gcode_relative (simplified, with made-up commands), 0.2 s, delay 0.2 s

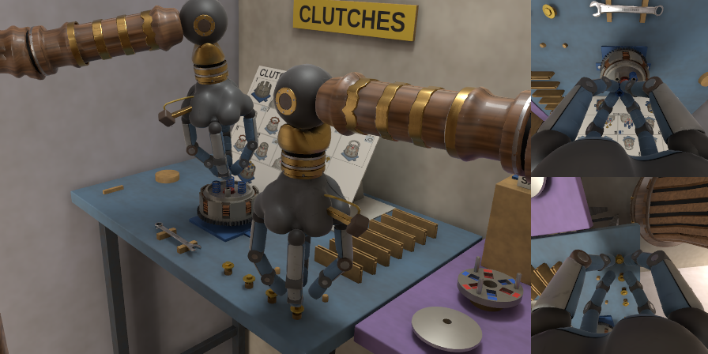R 404 65 877, 0 0 -100, -64 77 0, 29, tips 0 -24 179, 25 0 179, 0 25 179, -24 0 179. L 503 370 951, 17 2 -98, -73 68 -11, 12, tips 0 16 178, 16 0 177, 0 -16 177, -16 0 177. Base. Camera -71 -396 1307, 62 70 -36, 75 -66 1

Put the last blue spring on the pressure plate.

T1 G91 G1 X0.0 Y0.0 Z0.0 A0.0 B0.0 C0.0 S29.9
T2 G91 G1 X0.0 Y0.0 Z0.0 A0.0 B0.0 C0.0 S0.0
